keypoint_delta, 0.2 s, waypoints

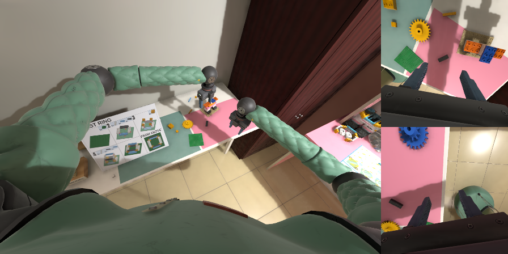R 277 730 484, 0 100 0, 65 0 -76, 60. L 94 655 633, 0 100 0, 76 0 66, 70. Base. Head 5 55. Camera 846, 0 82 57, 100 0 0

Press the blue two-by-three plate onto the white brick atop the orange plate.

R500500500 L500500500499501498499500498 B500500500
